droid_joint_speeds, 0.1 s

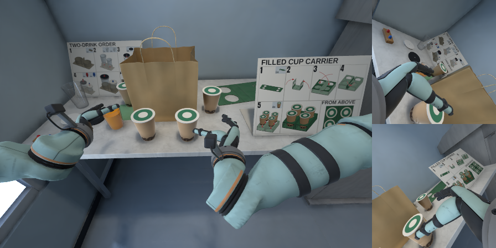R joints 115 48 -96 131 64 -132 -115, 567 -36 180, 80 56 -23, 57 -82 0, 81, tips 13 -10 103, 18 89 104, 3 90 105. L joints 106 93 -97 134 26 -77 -124, 614 274 197, 87 -49 0, -46 -82 35, 81, tips 13 10 103, 18 -89 104, 3 -90 105. Torso joints 104. Base. Head 4 22. Camera 261 8 446, 75 6 -66, 7 -100 -2

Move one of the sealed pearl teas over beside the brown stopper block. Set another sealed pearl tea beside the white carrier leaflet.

[-0.03, -0.02, -0.02, -0.02, -0.03, 0.01, 0.01, 0.00, 0.000, 0.000, 0.000, 0.000, 0.000, 0.000, 0.000, 0.000, 0.000, 0.25, 0.00, -0.45, 0.03, -0.39, 0.15, -0.59, 0.00, 0.000, 0.000, 0.000, 0.000, 0.000, 0.000, 0.000, 0.000, 0.000, 0.008, 0.000, 0.000, 0.00, 0.00, 0.00]
